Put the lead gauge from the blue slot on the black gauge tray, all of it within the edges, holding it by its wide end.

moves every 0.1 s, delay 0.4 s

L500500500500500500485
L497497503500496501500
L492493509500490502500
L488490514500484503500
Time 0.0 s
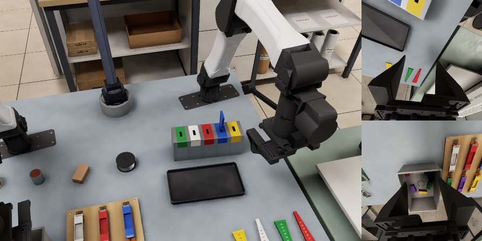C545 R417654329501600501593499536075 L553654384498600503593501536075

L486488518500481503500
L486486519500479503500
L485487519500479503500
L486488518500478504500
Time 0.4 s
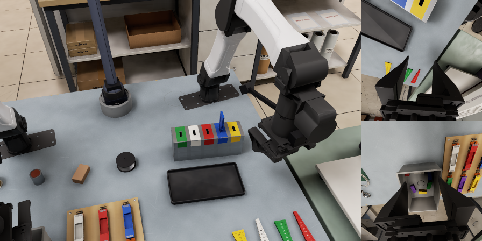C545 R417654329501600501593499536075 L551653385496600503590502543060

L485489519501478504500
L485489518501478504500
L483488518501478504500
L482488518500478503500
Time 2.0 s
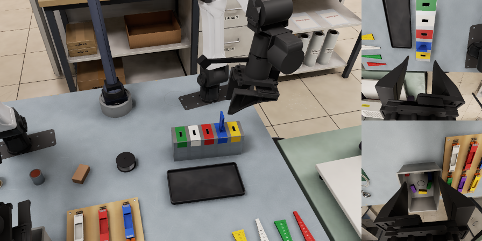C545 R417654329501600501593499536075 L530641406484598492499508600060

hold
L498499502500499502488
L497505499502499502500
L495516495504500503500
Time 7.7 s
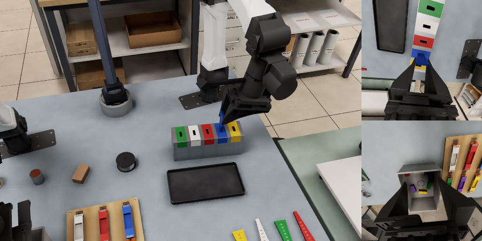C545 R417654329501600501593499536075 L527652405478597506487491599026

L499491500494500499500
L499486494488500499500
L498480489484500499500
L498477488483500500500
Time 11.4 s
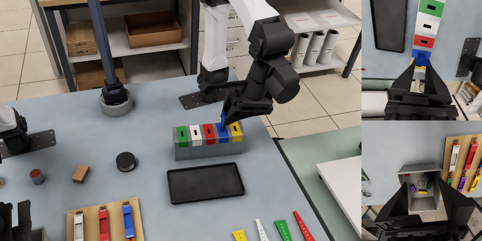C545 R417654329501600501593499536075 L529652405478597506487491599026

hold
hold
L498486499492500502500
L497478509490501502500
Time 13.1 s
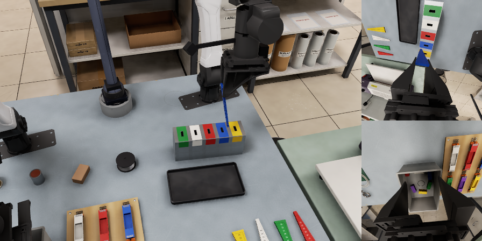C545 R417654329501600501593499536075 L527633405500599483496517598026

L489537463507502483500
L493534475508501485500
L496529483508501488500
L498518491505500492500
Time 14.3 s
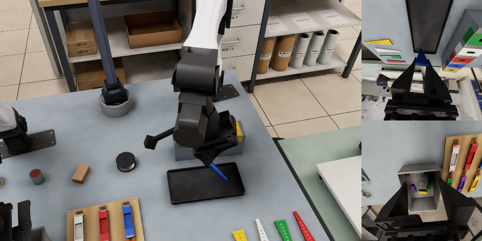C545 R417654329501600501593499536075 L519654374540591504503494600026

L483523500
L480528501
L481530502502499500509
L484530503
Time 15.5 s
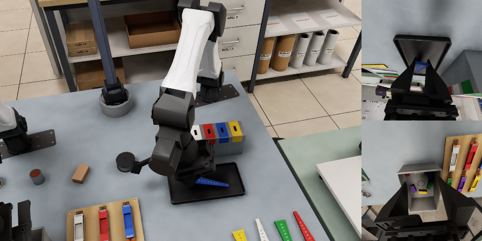C545 R417655329501600501593499536075 L508678374542591503505494600026

L497504504502500501534
L497500504
L496491502500499501500
L494479500498499501500
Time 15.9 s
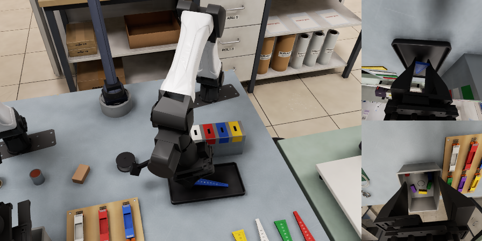C545 R417654329501600501593499536075 L508679374542591503505494600026

L492465498
L491454497
L491451497
L492457500
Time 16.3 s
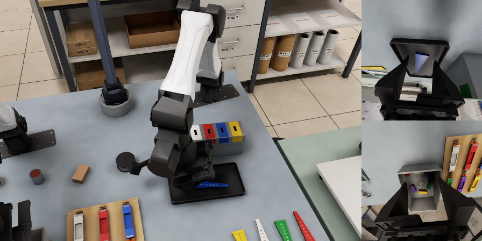C545 R417654329501600501593499536075 L508678375542591505504492600060

L494471502
hold
hold
hold
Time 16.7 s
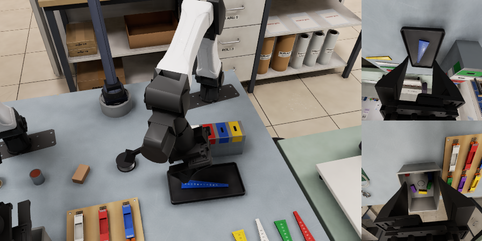C545 R417654329501600501593499536075 L506664374542591504504494600060

hold
hold
hold
hold
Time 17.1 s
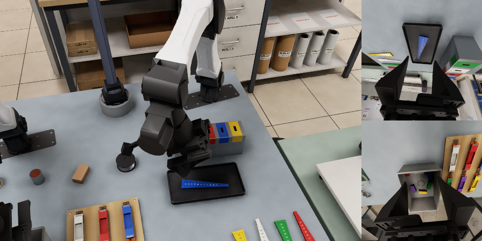C545 R417654329501600501593499536075 L506661375542591504504494600060

hold
hold
hold
hold
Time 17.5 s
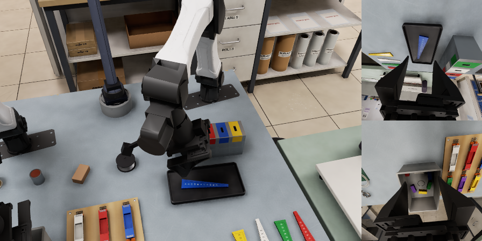C545 R417654329501600501593499536075 L506661375542591504504494600060

hold
hold
hold
hold
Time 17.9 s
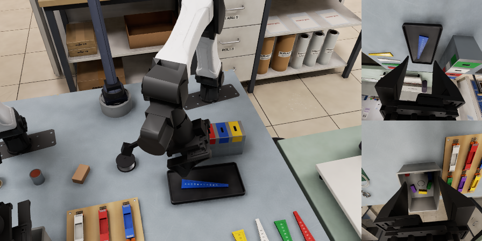C545 R417654329501600501593499536075 L506661375542591504504494600060

done
